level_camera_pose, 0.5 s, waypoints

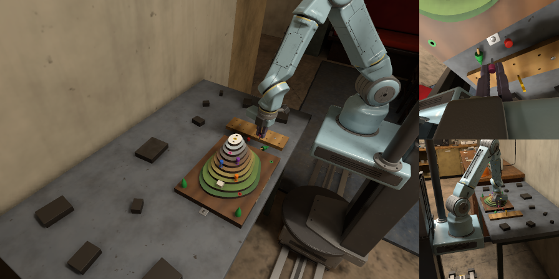R 227 581 739, -1 100 0, -69 -1 73, 11. Base. Camera 1445, 3 64 77, 100 -5 0
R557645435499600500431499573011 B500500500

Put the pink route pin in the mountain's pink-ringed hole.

R543620419499600500424499565000
